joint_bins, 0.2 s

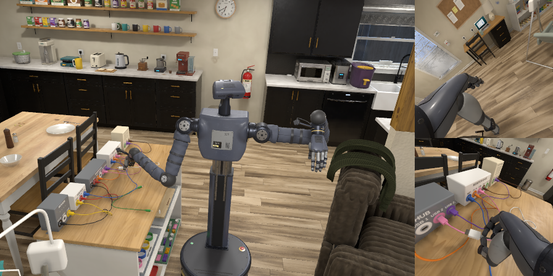R joints 28 10 112 110 -43 -65 52, -26 -668 69, 9 -38 -92, -98 -22 -1, 0, tips 18 37 106, 19 53 108, 7 44 64, -10 42 57, -22 41 52. L joints 8 88 34 111 90 -95 20, 411 452 472, 0 0 -100, -100 0 0, 96, tips 15 12 123, 21 -106 124, 4 -106 125, -13 -107 122, -28 -104 102. Torso joints 804. Base. Camera 1800 85 1198, -90 -9 -42, -12 99 4

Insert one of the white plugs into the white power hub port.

151 136 117 107 74 131 182 0 128 127 129 128 129 129 128 128 129 128 128 128 129 127 129 128 128 128 128 128 128 128 255 128 128 128 128 128 128 128 128 128 128 128 128 128 128 128 128 128 128 128
